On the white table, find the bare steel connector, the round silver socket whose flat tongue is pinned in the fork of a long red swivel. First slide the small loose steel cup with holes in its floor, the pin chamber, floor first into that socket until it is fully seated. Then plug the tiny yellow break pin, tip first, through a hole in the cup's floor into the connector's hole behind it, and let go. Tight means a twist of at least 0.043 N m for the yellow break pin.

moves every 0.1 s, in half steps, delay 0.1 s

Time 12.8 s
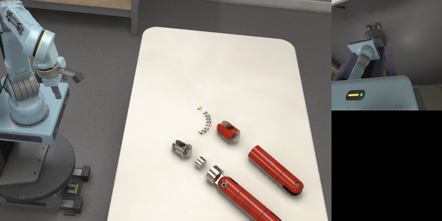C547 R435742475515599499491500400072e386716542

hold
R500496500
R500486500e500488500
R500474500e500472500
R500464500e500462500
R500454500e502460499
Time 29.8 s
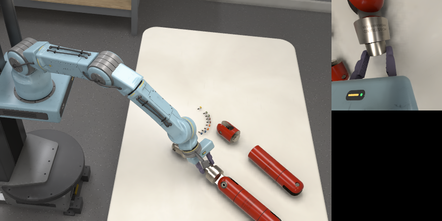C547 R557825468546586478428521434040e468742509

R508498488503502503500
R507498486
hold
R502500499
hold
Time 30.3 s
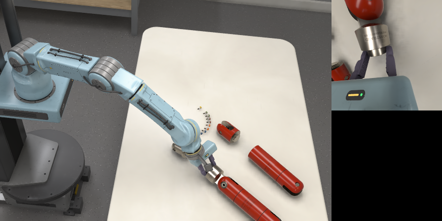C547 R558825466543588480427521435040e468745508

hold
hold
hold
R500500500500500500510
R500500500500500500507
hold
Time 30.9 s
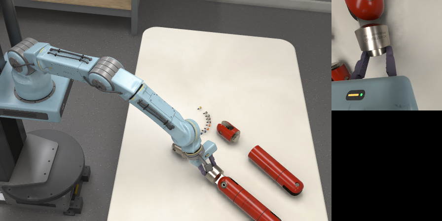C547 R558825466543588480427521435040e469746508

hold
R498500501
R495500502
R491500504
R488502507
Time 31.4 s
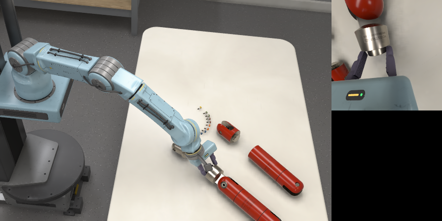C547 R558825466544588480427521435047e468745508

R490502511
R494500511
R498500510500500500477
R503498507
R508498508
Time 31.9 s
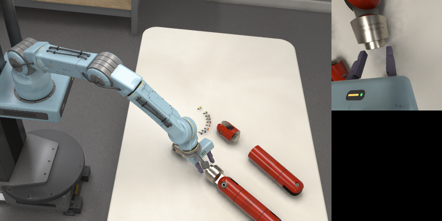C547 R555826469544588480427521434044e467741509

R508498508
R506500504
R505500498
R505500496
R506500493
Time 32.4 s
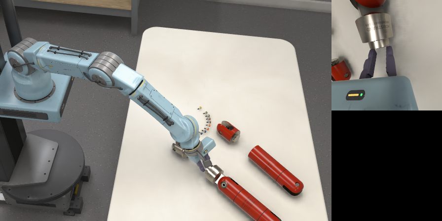C547 R557825470544588480427521435024e469742510

R506500493
R505500491
R506500493
R506500493
R507500495
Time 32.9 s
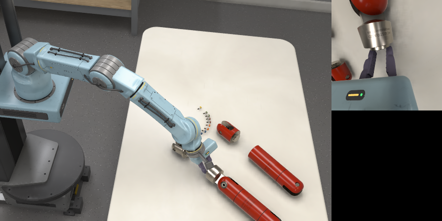C547 R559825468544588480427521434024e469745509

R505500496
R503502497
R503500497
hold
hold
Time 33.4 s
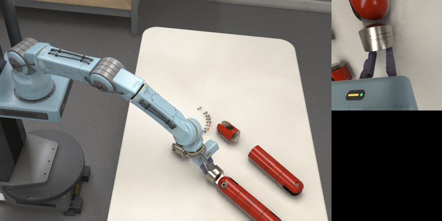C547 R560825467544588480427521434024e470747508

hold
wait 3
R495490504500500500492
R490474513
R489448520501504502500
R492436527502512504500
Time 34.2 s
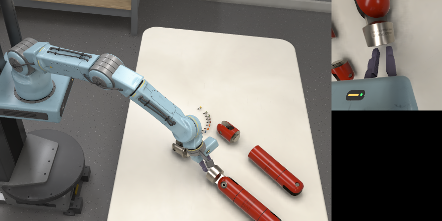C547 R559821468543588480427521435016e469744509

R496452541502522504500
R500480555504530505500
R502494558505534507500
R502492558505536507500
R502496558505534507500
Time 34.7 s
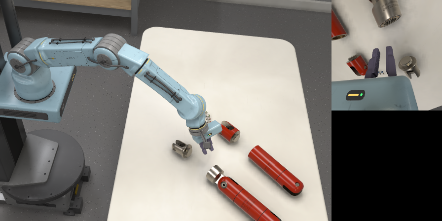C547 R558812481533590473412519456016e471733523

R504496557503534507500
R502494560503536507500
R502494560505534507500
R502498560505534507500
R502500560505534507500
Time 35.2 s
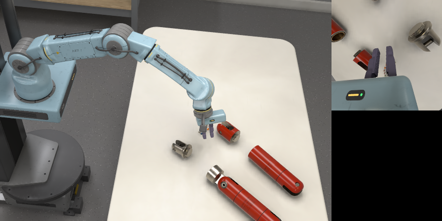C547 R559811497518593468402514488016e477734538

R500500559504534505500
R500502559506536504500
R499506562508536503500
R500508559508534503500
R499508562508534503500
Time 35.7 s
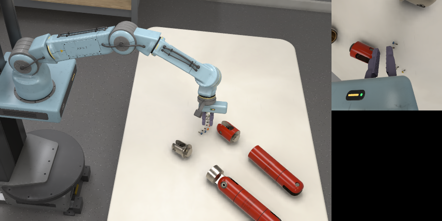C547 R559811514503595470403510522016e481739549

R499512562507534501500
R499510562507534501500
R499510562508534503500
R501510561508534503500
R499512562507534501500
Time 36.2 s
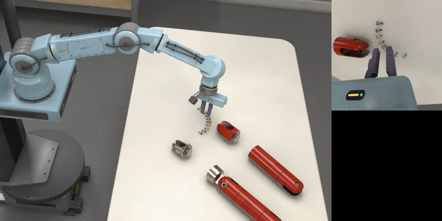C547 R559814530494597477414506550016e484745557

R500520564507534501500
R501526561507530501500
R500534559506528499500
R499534557506524499500
R502528543504518500500
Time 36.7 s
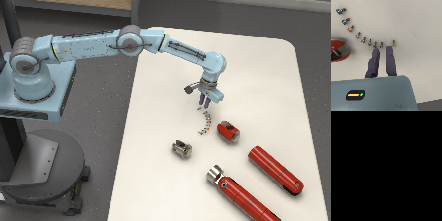C547 R559821548487598487435501576016e486753563

R501520528502512499500
R499510513502504499500
hold
hold
hold
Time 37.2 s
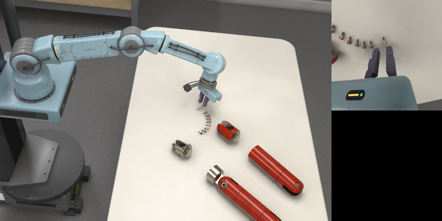C547 R559824553486598489440500580016e486756565

hold
R501514502500502500500
R501526502500504500500
R500528500
R500522500
R502512499
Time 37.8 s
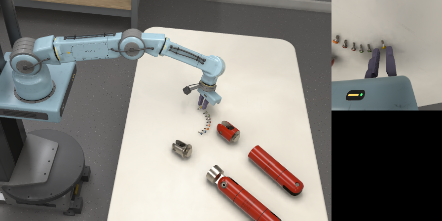C547 R559829554486598490442500581016e487759565

hold
hold
R500500500500500500492
hold
hold
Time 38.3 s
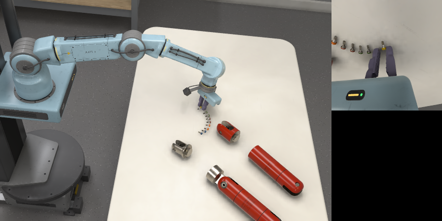C547 R559830553486598490442500581011e487760565

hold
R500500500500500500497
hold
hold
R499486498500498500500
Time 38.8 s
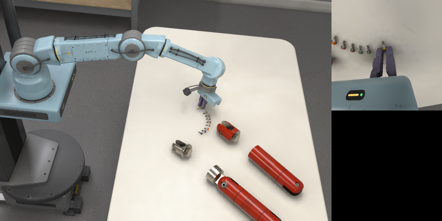C547 R559830553486598490442500581008e487760565

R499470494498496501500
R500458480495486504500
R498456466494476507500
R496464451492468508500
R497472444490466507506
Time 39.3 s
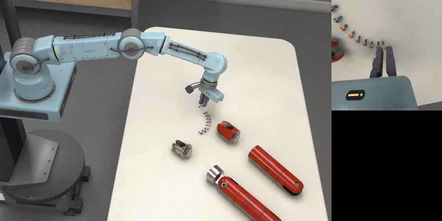C547 R559821548484598485431500572008e486757563

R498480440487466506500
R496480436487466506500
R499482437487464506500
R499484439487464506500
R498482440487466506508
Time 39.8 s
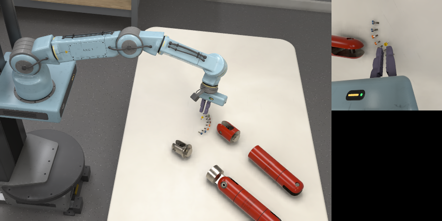C547 R558816531487594469411502545005e485752560

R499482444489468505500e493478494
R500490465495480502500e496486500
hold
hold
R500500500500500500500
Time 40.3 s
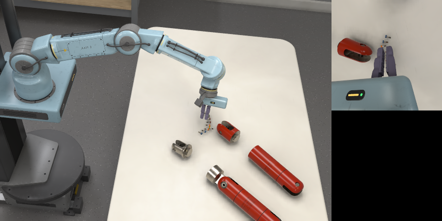C547 R558813522491592461404502527006e484747558

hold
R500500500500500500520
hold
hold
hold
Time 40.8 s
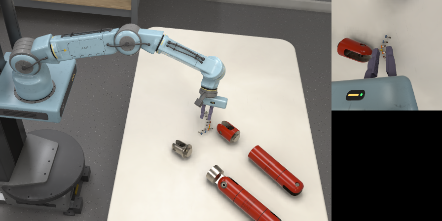C547 R558813522491592461404502527023e484747558

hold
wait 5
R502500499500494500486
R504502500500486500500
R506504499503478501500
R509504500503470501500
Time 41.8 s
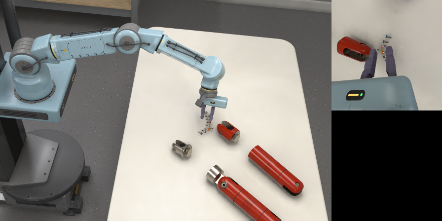C547 R558813521492592461403502524022e484746558

R510504498503466501500
R509506500503464501500
R511506500503464501500
R512504501503464501500
R511506500503464501500
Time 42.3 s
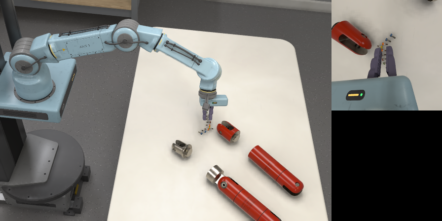C547 R561814521504593463400500490012e482742557

R509506500503464501500
R509506500503464501500
R509506500503464501500
R511506500503466501500
R510506502503464501500
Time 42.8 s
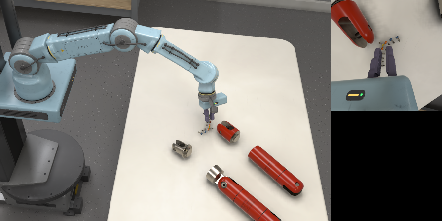C547 R563816521515594469410500457012e481738552

R509506500503464501500
R509506500503466501500
R509512500503468501500
R509514500501470502500
R509516500501472502500
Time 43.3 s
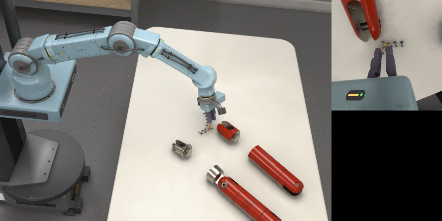C547 R566818522522595476427500432012e480738546

R507516501501470502500
R506518499501470502500
R507518501501472502500
R509518500501474502500
R507514501501474502500e502520471
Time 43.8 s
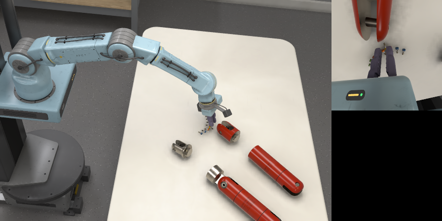C547 R568823522526595485451500413012e480741540

R504512500501480502500e498516470
R504506498501488502500e499514478
R503502501
hold
hold
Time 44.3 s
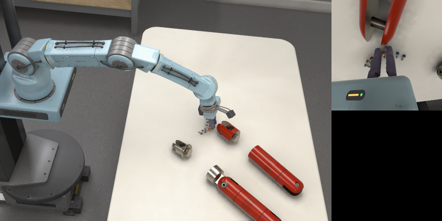C547 R570825522527596490465500406012e480745535

hold
hold
R500512500
R501522502
R501524502
R501516502
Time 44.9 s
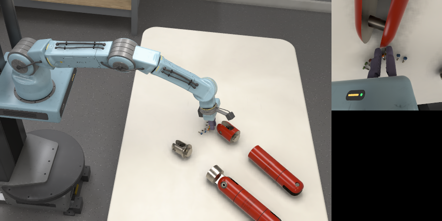C547 R570828522527596490465500406012e481747535

R501508502
hold
R501500502
R501502502500498500488
hold
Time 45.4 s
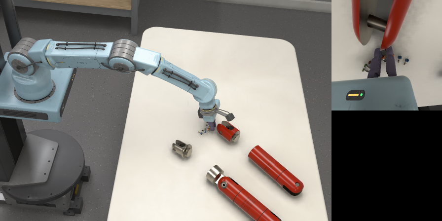C547 R570830523527596490465500406011e481748535

hold
hold
hold
hold
hold
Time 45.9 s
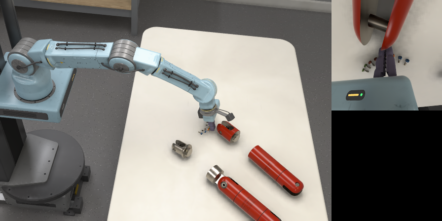C547 R570830523527596490466500406002e481748535

hold
R499486498
R498476495500502500500
R488474477502510499500
R479480457500520500500
R480486439500526500500
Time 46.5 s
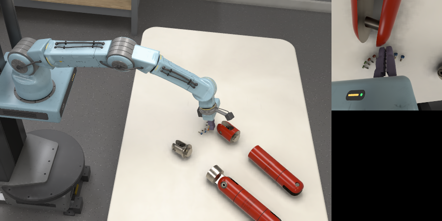C547 R568826519527596489461500408002e480745534

R487494436500528500500
R493500431500530500500
R499502433500532500500
R500502436500530500500
R501506438500528500500
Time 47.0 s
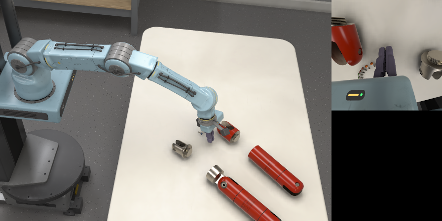C547 R566825501522596482436500423002e479747529

R501514447500520500500
R499524463498512501500
R499522478
R500518489499500498510
R500510496
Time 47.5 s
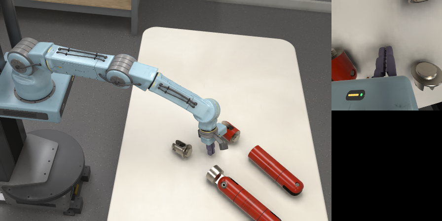C547 R565829491519596478427500432002e480757525

R500504500500500500500
hold
hold
R497498499
R494496496
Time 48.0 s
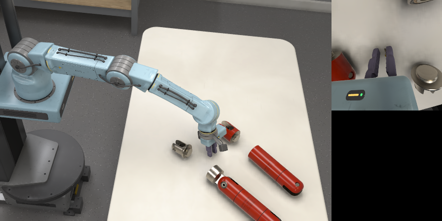C547 R565830490520596478427500432016e480758525

R493494499503500503500
R492492506507500506500
R490488511510500509500
R486484513512500512500
R487488510511500510500
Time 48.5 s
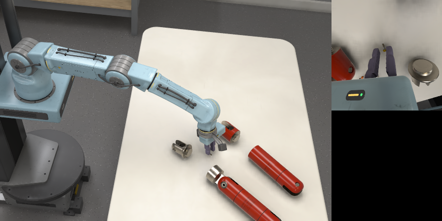C547 R563828492515598484427500432016e480757524

R492494508507500506500
R495496504503500503500
hold
hold
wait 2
R501510497500496500500
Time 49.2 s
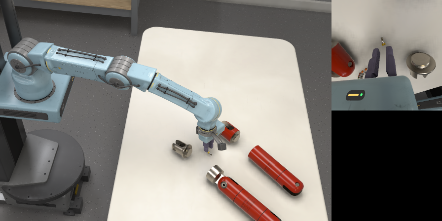C547 R561826493511599489427500432016e480758524

R503518497500494500500
R501520497500496500500
R502514499500498500500
R503508501500498500500
hold
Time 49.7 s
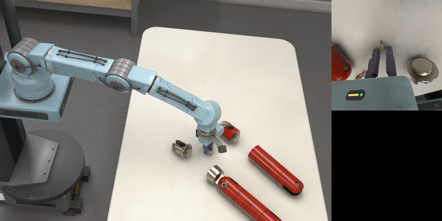C547 R562830493511599489429500430016e480761523

hold
R500500500500500500492
hold
hold
hold
